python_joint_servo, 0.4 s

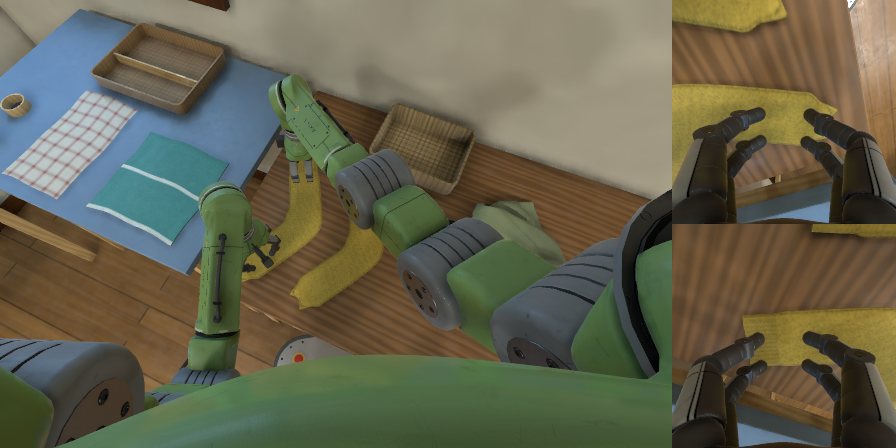R joints -22 36 24 22 150 98 -4, 603 11 41, 0 0 -100, -100 7 0, 42, tips 18 -29 147, 18 29 146, -18 29 146, -18 -29 146. L joints -10 -12 9 112 54 -140 8, 370 146 41, 0 0 -100, -55 83 0, 42, tips 18 29 147, 18 -29 146, -18 -29 146, -18 29 146. Torso joints 774. Base. Head -8 66. Camera 93 -7 798, 40 -6 -91, -14 -99 0
right.servo_j([-0.381, 0.636, 0.412, 0.381, 2.619, 1.713, -0.072])
right.gripper.move(0.042)
right.move_thumb(0.018, -0.029, 0.147)
right.move_index(0.018, 0.029, 0.146)
right.move_middle(-0.018, 0.029, 0.146)
right.move_ring(-0.018, -0.029, 0.146)
left.servo_j([-0.178, -0.212, 0.159, 1.962, 0.947, -2.449, 0.139])
left.gripper.move(0.042)
left.move_thumb(0.018, 0.029, 0.147)
left.move_index(0.018, -0.029, 0.146)
left.move_middle(-0.018, -0.029, 0.146)
left.move_ring(-0.018, 0.029, 0.146)
torso.move(0.774)
base.move(0.000, 0.000, 0.000)
head.move(-0.140, 1.152)

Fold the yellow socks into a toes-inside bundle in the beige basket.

right.servo_j([-0.382, 0.672, 0.355, 0.370, 2.637, 1.671, -0.052])
right.move_thumb(0.018, -0.029, 0.146)
right.move_index(0.018, 0.029, 0.147)
right.move_middle(-0.018, 0.029, 0.147)
right.move_ring(-0.018, -0.029, 0.147)
left.servo_j([-0.175, -0.203, 0.136, 1.948, 0.908, -2.395, 0.096])
